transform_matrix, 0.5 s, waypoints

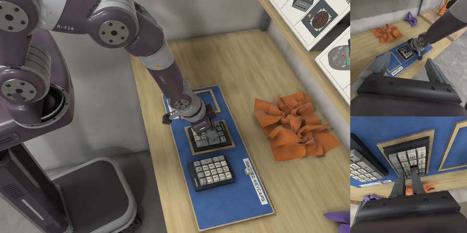R 478 -313 913, 46 -14 -88, 29 96 0, 21. L 369 -110 1161, 41 -74 -53, -87 -49 1, 94. Base. Camera 126 -725 1678, 29 54 -79, 88 -47 0
right matrix: -0.840 0.293 0.457 0.478 0.257 0.956 -0.140 -0.313 -0.478 0.000 -0.878 0.913; gripper: 0.021
left matrix: 0.267 -0.872 0.410 0.369 -0.462 -0.490 -0.739 -0.110 0.845 0.008 -0.534 1.161; gripper: 0.094
base: 0.000 0.000 0.000

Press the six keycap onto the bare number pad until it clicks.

right matrix: -0.839 0.299 0.454 0.478 0.263 0.954 -0.142 -0.313 -0.476 0.000 -0.880 0.913; gripper: 0.000
left matrix: 0.266 -0.872 0.411 0.369 -0.463 -0.489 -0.739 -0.109 0.846 0.007 -0.534 1.161
base: -0.001 0.000 0.000
